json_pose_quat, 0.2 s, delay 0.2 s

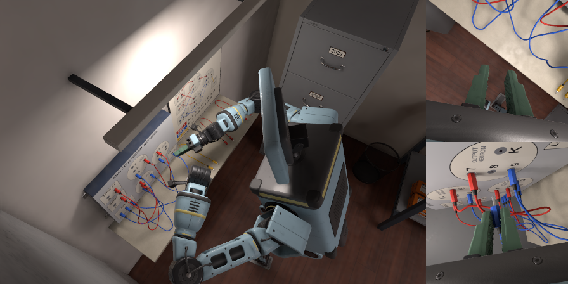R 584 70 229, 56 78 -29, -3 -33 -94, 11. L 427 245 278, 26 9 -96, 33 -94 0, 22. Base. Camera 151 576 1346, 24 -48 -84, -89 -45 1
{"right": {"position": [0.584, 0.070, 0.229], "rotation": [0.551, -0.781, 0.181, -0.229], "gripper": 0.011}, "left": {"position": [0.427, 0.245, 0.278], "rotation": [0.024, -0.976, -0.168, -0.135], "gripper": 0.022}, "base": [0.000, 0.000, 0.000]}

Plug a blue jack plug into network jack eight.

{"right": {"position": [0.612, 0.066, 0.225], "rotation": [0.551, -0.782, 0.182, -0.229], "gripper": 0.000}}
